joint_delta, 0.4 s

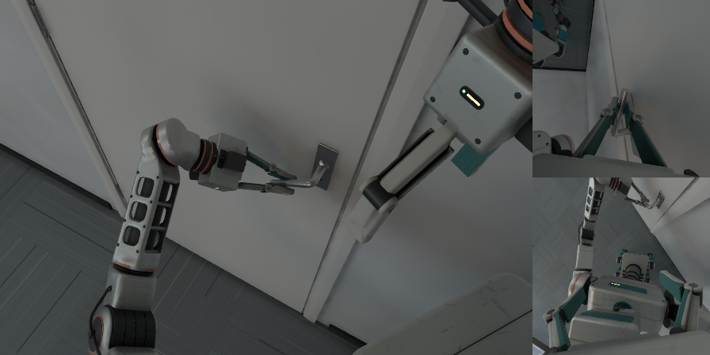R joints 170 5 -107 54 -74 150 164, 324 -7 1433, -5 21 -98, 32 -92 -22, 144. L joints 67 13 -36 71 -120 112 62, 615 -9 968, -23 -82 -53, 83 -44 33, 15. Torso joints 224. Camera 163 199 1824, 48 -17 -86, -28 -96 4

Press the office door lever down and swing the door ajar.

R502500500499499501499501 L502611467618527581445485
